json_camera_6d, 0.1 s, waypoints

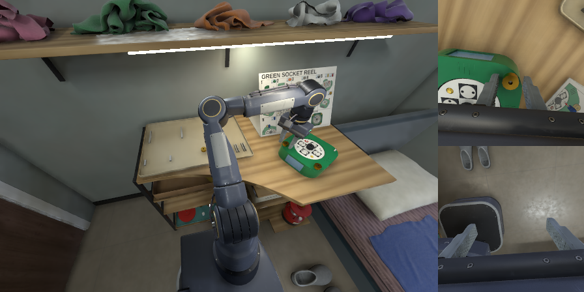R 420 574 103, 0 68 73, 20 72 -67, 110. L 289 -15 627, 0 68 73, -63 -57 53, 38. Base. Head 78 47. Camera 1309, 0 -68 -73
{"right": {"position": [0.420, 0.574, 0.103], "rotation": [0.980, -0.145, 0.137, 0.200, 0.718, -0.667], "gripper": 0.110}, "left": {"position": [0.289, -0.015, 0.627], "rotation": [-0.780, 0.459, -0.425, -0.626, -0.571, 0.531], "gripper": 0.038}, "base": [0.000, 0.000, 0.000], "head": [1.370, 0.821]}

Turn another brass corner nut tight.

{"right": {"position": [0.420, 0.575, 0.103], "rotation": [0.980, -0.146, 0.136, 0.200, 0.718, -0.667], "gripper": 0.110}, "left": {"position": [0.289, -0.016, 0.626], "rotation": [-0.029, 0.734, -0.679, -1.000, -0.019, 0.021], "gripper": 0.038}, "base": [0.000, 0.000, -0.001], "head": [1.357, 0.819]}
